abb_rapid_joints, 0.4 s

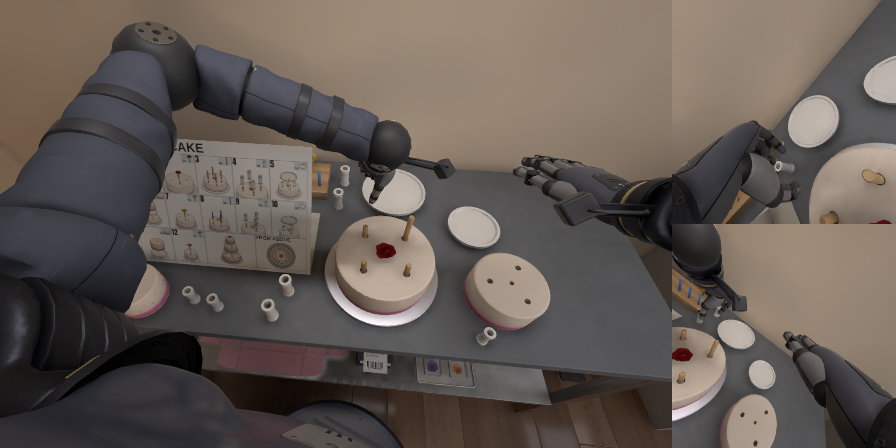R joints 104 54 -102 129 55 -60 66, 499 -128 301, 14 6 -99, 92 35 15, 29, tips 55 104 74, 27 143 97, 4 154 102, -18 145 98, -40 123 85. L joints 96 31 -115 101 52 -72 90, 583 151 170, -4 14 -99, -98 -18 2, 29, tips 15 -16 125, 15 -77 125, 6 -43 74, -10 -40 66, -22 -40 59. Torso joints 691. Base. Head 25 53. Camera 117 31 664, 55 26 -80, 42 -91 0
T_ROB_R: MoveAbsJ [103.5,54.0,-101.7,128.8,54.9,-60.1,66.1], vmax, fine, tool0;
T_ROB_R: g_MoveTo 29.5;
T_ROB_R: Set_thumb [55.5,103.9,74.4];
T_ROB_R: Set_index [26.5,143.1,97.0];
T_ROB_R: Set_middle [4.1,153.7,101.9];
T_ROB_R: Set_ring [-17.6,144.7,97.7];
T_ROB_R: Set_little [-40.2,122.8,85.0];
T_ROB_L: MoveAbsJ [96.1,31.0,-114.8,100.6,52.5,-72.4,89.7], vmax, fine, tool0;
T_ROB_L: g_MoveTo 29.1;
T_ROB_L: Set_thumb [14.7,-16.0,124.6];
T_ROB_L: Set_index [14.8,-76.9,125.5];
T_ROB_L: Set_middle [6.3,-43.1,74.3];
T_ROB_L: Set_ring [-9.6,-40.2,65.9];
T_ROB_L: Set_little [-21.6,-39.6,58.9];
Set_torso [690.6];
Set_base [0.0,0.0,0.0];
Set_head [25.0,52.9];

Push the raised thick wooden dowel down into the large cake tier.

T_ROB_R: MoveAbsJ [92.7,35.5,-104.8,122.4,31.7,-71.2,91.3], vmax, fine, tool0;
T_ROB_R: g_MoveTo 30.1;
T_ROB_R: Set_thumb [55.9,103.7,74.4];
T_ROB_R: Set_index [26.5,143.2,96.9];
T_ROB_R: Set_ring [-17.4,144.8,97.8];
T_ROB_R: Set_little [-40.1,122.6,85.1];
T_ROB_L: MoveAbsJ [93.1,33.1,-115.1,95.0,52.3,-73.4,99.5], vmax, fine, tool0;
T_ROB_L: g_MoveTo 29.0;
T_ROB_L: Set_thumb [14.8,-15.7,124.0];
T_ROB_L: Set_middle [6.3,-43.1,74.4];
T_ROB_L: Set_ring [-9.7,-40.3,65.5];
T_ROB_L: Set_little [-20.7,-38.8,59.5];
